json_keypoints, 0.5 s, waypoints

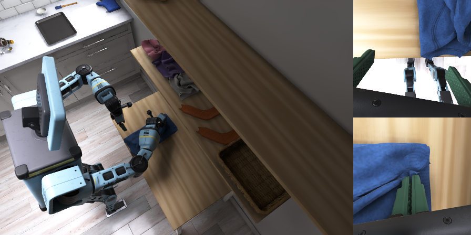R 644 22 837, 48 32 -82, 81 20 55, 2. L 395 88 969, 7 -1 -100, -25 -97 -1, 110. Base. Camera 322 -699 2236, 26 43 -87, 85 -53 -1
{"right": {"points": [586.3, -16.3, 935.3, 634.7, 19.4, 830.9, 652.7, 23.9, 843.1]}, "left": {"points": [386.8, 89.4, 1088.7, 378.7, 25.4, 968.4, 411.8, 151.0, 969.5]}, "base": [0.0, 0.0, 0.000]}

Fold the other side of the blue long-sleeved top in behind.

{"right": {"points": [576.2, -10.5, 960.2, 622.6, 27.2, 855.6, 640.4, 32.3, 867.6]}, "left": {"points": [382.5, 105.2, 1090.8, 372.2, 41.6, 970.6, 409.6, 165.9, 971.7]}, "base": [-0.1, 0.0, 0.000]}
